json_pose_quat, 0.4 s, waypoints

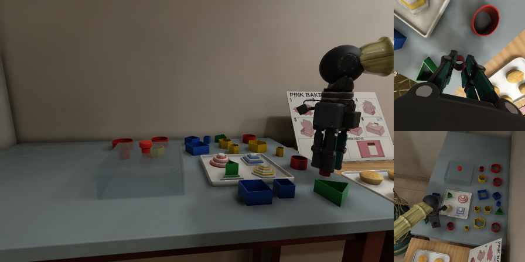R 540 -398 52, 0 0 -100, 9 -100 0, 21. Camera 234 107 233, 88 -42 -21, -42 -91 1
{"arm": {"position": [0.540, -0.398, 0.052], "rotation": [0.000, 0.999, 0.044, 0.000], "gripper": 0.021}}

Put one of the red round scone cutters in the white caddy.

{"arm": {"position": [0.640, -0.301, 0.089], "rotation": [0.003, 0.999, 0.044, -0.003], "gripper": 0.019}}
